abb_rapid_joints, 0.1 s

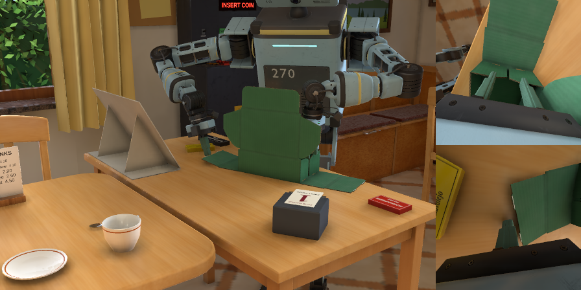R joints 85 73 -98 123 70 -51 67, 352 -288 23, 8 28 -96, 24 93 29, 0. L joints 93 34 -87 104 72 -86 -33, 458 130 88, 1 -1 -100, 97 -24 1, 51. Torso joints 443. Base. Camera 2043 401 541, -90 -34 -26, -35 94 -1
T_ROB_R: MoveAbsJ [84.7,73.0,-97.9,122.8,70.0,-50.6,66.8], vmax, fine, tool0;
T_ROB_R: g_MoveTo 0.0;
T_ROB_L: MoveAbsJ [93.4,33.7,-87.5,104.4,72.5,-85.7,-33.2], vmax, fine, tool0;
T_ROB_L: g_MoveTo 51.0;
Set_torso [443.1];
Set_base [0.0,0.0,0.0];

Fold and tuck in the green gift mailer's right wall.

T_ROB_R: MoveAbsJ [82.3,73.9,-97.3,120.9,76.2,-41.2,59.7], vmax, fine, tool0;
T_ROB_R: g_MoveTo 0.1;
T_ROB_L: MoveAbsJ [93.0,33.6,-87.8,104.1,72.0,-85.3,-33.2], vmax, fine, tool0;
T_ROB_L: g_MoveTo 51.1;
